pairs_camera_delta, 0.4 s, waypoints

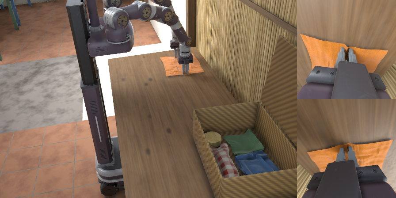R 249 -183 2081, 8 83 55, -99 14 -7, 15. L 213 -319 2295, 8 84 54, 99 -13 6, 14. Base. Camera 1011, -8 -84 -54

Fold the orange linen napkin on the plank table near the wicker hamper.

R: position x=+0 y=+3 z=+1 grip=-8 | L: position x=-1 y=+3 z=+2 rotation rx=-0.3 ry=-0.1 rz=+0.3 grip=-8 | base forward=+0 left=+0 turn_left=+0.0
